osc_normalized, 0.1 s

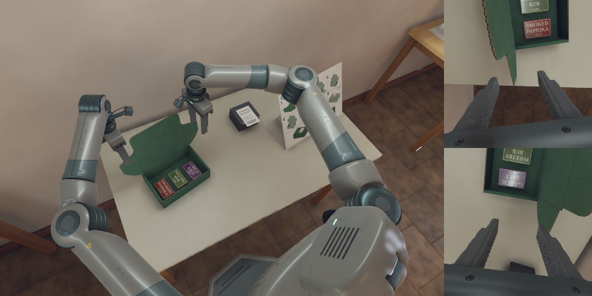R 694 -151 276, -2 0 -100, 100 1 -2, 64. L 755 154 273, -7 0 -100, -100 0 7, 64. Base. Camera 161 203 1149, 38 -35 -85, -63 -78 4

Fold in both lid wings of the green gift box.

[0.083, 0.003, -0.017, -0.007, 0.028, -0.005, 0.00, -0.003, 0.010, -0.005, 0.000, 0.000, 0.000, -0.01, 0.000, 0.000, 0.000]
